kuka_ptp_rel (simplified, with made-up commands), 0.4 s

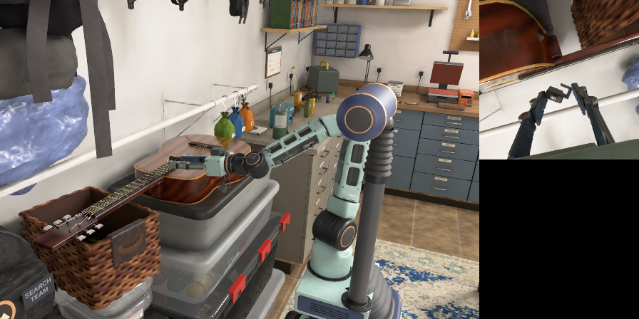R joints -64 -19 -38 135 -129 39 130, 556 74 1118, 99 -2 -15, 2 100 5, 57. Torso joints 178. Camera -148 1193 1622, 37 -86 -35, -91 -41 3

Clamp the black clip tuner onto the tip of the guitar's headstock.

PTP_REL {A1 -3.64, A2 11.65, A3 7.24, A4 -8.72, A5 12.80, A6 4.15, A7 -2.50}
GRIP(45.5)
